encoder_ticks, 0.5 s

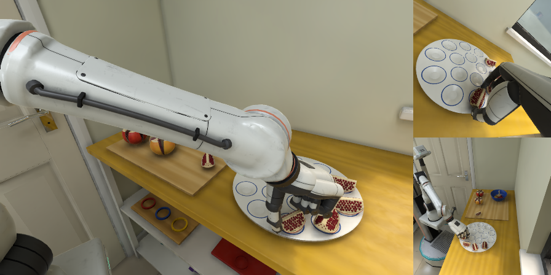R joints 23 2 115 18 36 -51, 595 -147 40, 0 0 -100, 100 0 0, 41, tips 21 24 177, 21 109 178, 9 64 89, -15 60 80, -31 59 72. Torso joints 333. Base. Camera 282 -365 452, 41 77 -48, 86 -51 -9
2307,2075,3356,2250,2455,1464,41,21,24,177,21,109,178,9,64,89,-15,60,80,-31,59,72,333,0,0,2048

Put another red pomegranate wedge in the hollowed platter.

2307,2074,3354,2245,2459,1467,48,21,19,177,21,114,178,9,61,103,-14,57,91,-30,57,79,333,0,0,2048
